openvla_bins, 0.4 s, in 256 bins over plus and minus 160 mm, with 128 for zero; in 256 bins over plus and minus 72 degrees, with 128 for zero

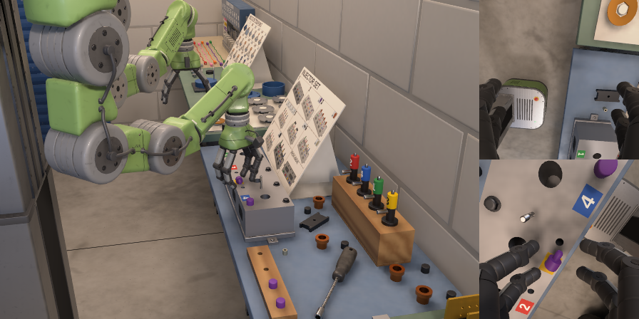R -3 47 1316, 2 91 41, -76 28 -59, 45, tips 19 -30 147, 18 31 146, -18 29 147, -18 -31 146. L -168 -203 1652, 2 91 41, 96 -13 23, 126, tips 18 74 147, 18 -74 147, -18 -74 147, -18 74 147. Base. Camera 682, -2 -91 -41

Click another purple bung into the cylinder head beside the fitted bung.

128 117 123 128 128 128 86 128 128 128 128 127 128 128 128 128 128 128 128 128 128 128 128 128 128 255 128 128 128 128 128 128 128 128 128 128 128 128 128 128 128
